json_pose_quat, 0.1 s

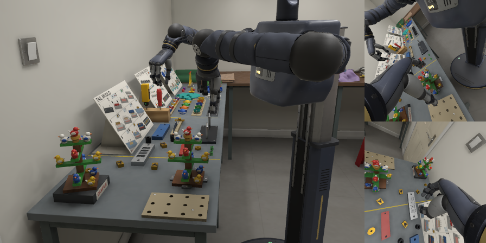R 419 -300 1132, 0 0 -100, 88 47 0, 25, tips 15 27 125, 24 67 125, 6 67 125, -10 40 66, -22 39 59. L 349 77 1119, 0 0 -100, 44 90 0, 96, tips 15 12 123, 24 -106 124, 7 -106 125, -10 -40 66, -22 -39 59. Base. Camera 717 947 1374, -27 -91 -31, -95 30 -3
{"right": {"position": [0.419, -0.300, 1.132], "rotation": [0.001, -0.516, -0.857, 0.001], "gripper": 0.025, "thumb": [0.015, 0.027, 0.125], "index": [0.024, 0.067, 0.125], "middle": [0.006, 0.067, 0.125], "ring": [-0.010, 0.040, 0.066], "little": [-0.022, 0.039, 0.059]}, "left": {"position": [0.349, 0.077, 1.119], "rotation": [0.001, 0.225, 0.974, 0.000], "gripper": 0.096, "thumb": [0.015, 0.012, 0.123], "index": [0.024, -0.106, 0.124], "middle": [0.007, -0.106, 0.125], "ring": [-0.010, -0.040, 0.066], "little": [-0.022, -0.039, 0.059]}, "base": [0.000, 0.000, 0.000]}

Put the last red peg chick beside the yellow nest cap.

{"right": {"position": [0.419, -0.300, 1.131], "index": [0.024, 0.066, 0.125], "little": [-0.021, 0.039, 0.059]}, "left": {"position": [0.348, 0.080, 1.121], "rotation": [-0.002, 0.225, 0.974, 0.002]}}
